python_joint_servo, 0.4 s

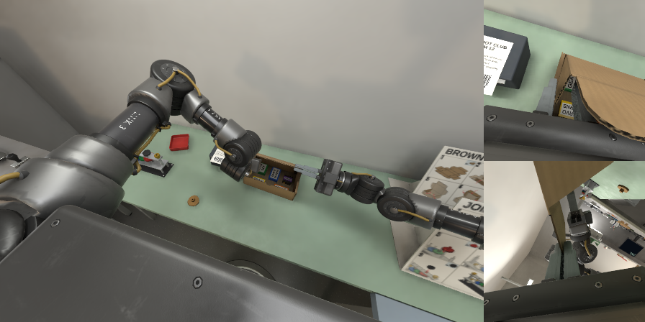R joints 68 46 -106 105 15 27 21, 493 -62 218, 9 100 0, -73 6 -68, 2. L joints 93 12 -120 119 -75 -57 21, 544 116 131, 72 -6 -69, -2 -100 6, 25. Torso joints 734. Base. Camera 122 22 664, 60 19 -78, 30 -95 0
right.servo_j([1.187, 0.802, -1.847, 1.829, 0.266, 0.473, 0.372])
right.gripper.move(0.002)
left.servo_j([1.616, 0.204, -2.097, 2.077, -1.303, -0.988, 0.370])
left.gripper.move(0.025)
torso.move(0.734)
base.move(0.000, 0.000, 0.000)

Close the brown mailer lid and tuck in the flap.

right.servo_j([1.185, 0.796, -1.839, 1.826, 0.256, 0.468, 0.377])
right.gripper.move(0.000)
left.servo_j([1.790, 0.222, -2.282, 2.282, -1.238, -0.995, 0.492])
left.gripper.move(0.065)
